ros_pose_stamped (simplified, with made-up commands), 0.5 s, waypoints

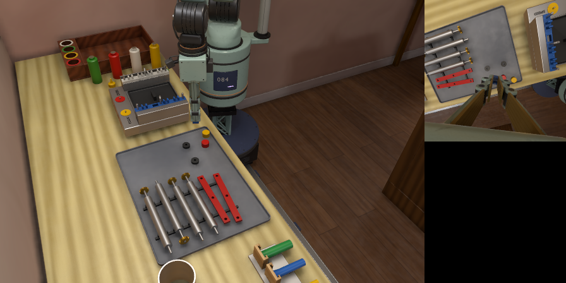R 723 -194 199, 3 1 -100, -99 10 -2, 13. Base. Camera 1701 -249 980, -73 8 -68, 11 99 0
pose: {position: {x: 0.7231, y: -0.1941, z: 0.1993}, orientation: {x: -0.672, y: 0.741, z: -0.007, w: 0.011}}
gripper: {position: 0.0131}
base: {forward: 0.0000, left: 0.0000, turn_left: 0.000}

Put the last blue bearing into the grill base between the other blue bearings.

pose: {position: {x: 0.5684, y: -0.3117, z: 0.2242}, orientation: {x: -0.785, y: 0.620, z: -0.002, w: 0.003}}
gripper: {position: 0.0004}
base: {forward: 0.0002, left: 0.0001, turn_left: 0.000}
